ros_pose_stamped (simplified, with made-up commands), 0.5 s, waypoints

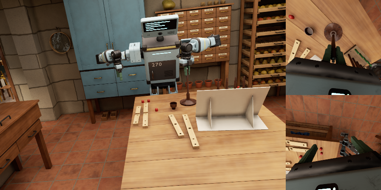R 312 -394 1027, 0 0 -100, -94 -34 0, 110. L 485 177 1055, -1 0 -100, -49 87 0, 15. Base. Camera 2177 -84 1567, -93 -6 -36, -2 99 -11
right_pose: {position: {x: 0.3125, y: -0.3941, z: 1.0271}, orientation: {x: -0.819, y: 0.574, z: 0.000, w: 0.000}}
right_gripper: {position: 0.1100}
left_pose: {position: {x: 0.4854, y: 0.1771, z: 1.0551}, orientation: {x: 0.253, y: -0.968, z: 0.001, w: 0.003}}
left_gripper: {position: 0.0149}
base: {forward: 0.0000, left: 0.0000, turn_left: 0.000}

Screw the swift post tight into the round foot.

right_pose: {position: {x: 0.3131, y: -0.3944, z: 1.0271}, orientation: {x: -0.819, y: 0.574, z: 0.000, w: 0.000}}
left_pose: {position: {x: 0.4871, y: 0.1766, z: 1.0540}, orientation: {x: -0.333, y: -0.943, z: -0.001, w: 0.003}}
left_gripper: {position: 0.0000}
base: {forward: 0.0001, left: 0.0002, turn_left: 0.000}
